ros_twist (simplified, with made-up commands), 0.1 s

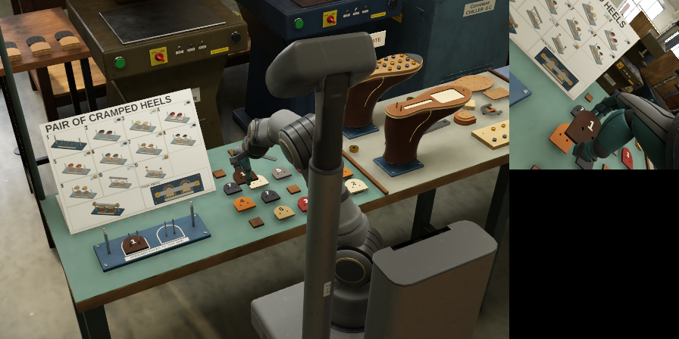R 537 35 122, -1 0 -100, 100 -2 -1, 54, tips 13 6 105, 18 72 105, 3 72 105. Base. Camera -726 586 1133, 74 -34 -59, -43 -90 -2

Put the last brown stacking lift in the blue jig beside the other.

twist: {linear: {x: -0.017, y: 0.233, z: 0.007}, angular: {x: -0.01, y: 0.01, z: 0.05}}
gripper: {position: 0.038}
thumb: {thumb_x: 0.000, thumb_y: 0.000, thumb_z: 0.000}
index: {index_x: 0.000, index_y: 0.000, index_z: 0.000}
middle: {middle_x: 0.000, middle_y: 0.000, middle_z: 0.000}
cmd_vel: {linear: {x: 0.000, y: 0.000}, angular: {z: 0.00}}
